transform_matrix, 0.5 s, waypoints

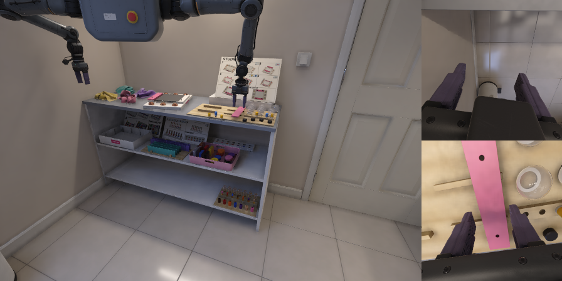R 127 -580 886, 0 0 -100, -37 -93 0, 52. L 301 450 991, 0 0 -100, -53 -85 0, 76. Base. Camera -1108 -375 1239, 90 -2 -44, -2 -100 1
right matrix: 0.929 -0.370 -0.004 0.127 -0.370 -0.929 0.003 -0.580 -0.005 -0.001 -1.000 0.886; gripper: 0.052
left matrix: 0.846 -0.533 0.001 0.301 -0.533 -0.846 0.002 0.450 0.000 -0.002 -1.000 0.991; gripper: 0.076
base: 0.000 0.000 0.000

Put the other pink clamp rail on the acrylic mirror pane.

right matrix: 0.929 -0.369 -0.002 0.126 -0.369 -0.929 0.003 -0.579 -0.003 -0.002 -1.000 0.851
left matrix: 0.846 -0.532 0.001 0.301 -0.532 -0.846 0.001 0.450 0.001 -0.002 -1.000 0.991
